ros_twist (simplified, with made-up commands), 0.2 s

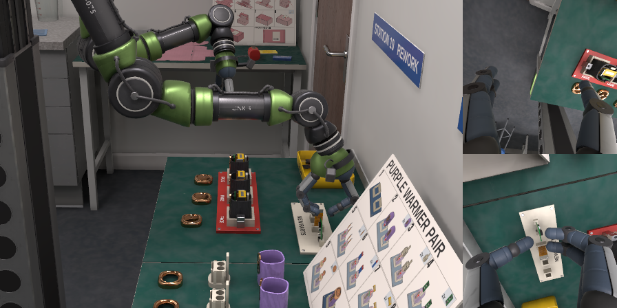R 605 -200 76, -12 -9 -99, -99 11 11, 16, tips 0 -18 129, 12 16 130, -12 16 130. L 394 297 152, 4 -2 -100, 21 -98 3, 126, tips 0 75 145, 12 -74 147, -12 -74 146. Base. Camera 410 -1378 706, 0 92 -39, 100 1 1

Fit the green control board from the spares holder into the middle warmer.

right_twist: {linear: {x: -0.010, y: 0.001, z: -0.060}, angular: {x: 0.00, y: 0.00, z: 0.00}}
right_gripper: {position: 0.017}
right_thumb: {thumb_x: 0.000, thumb_y: 0.000, thumb_z: 0.000}
right_index: {index_x: 0.000, index_y: 0.000, index_z: 0.000}
right_middle: {middle_x: 0.000, middle_y: 0.000, middle_z: 0.000}
left_twist: {linear: {x: 0.000, y: 0.000, z: 0.000}, angular: {x: 0.00, y: 0.00, z: 0.00}}
left_gripper: {position: 0.108}
left_thumb: {thumb_x: 0.000, thumb_y: -0.052, thumb_z: 0.000}
left_index: {index_x: 0.000, index_y: 0.049, index_z: 0.000}
left_middle: {middle_x: 0.000, middle_y: 0.053, middle_z: 0.000}
cmd_vel: {linear: {x: 0.000, y: 0.000}, angular: {z: 0.00}}
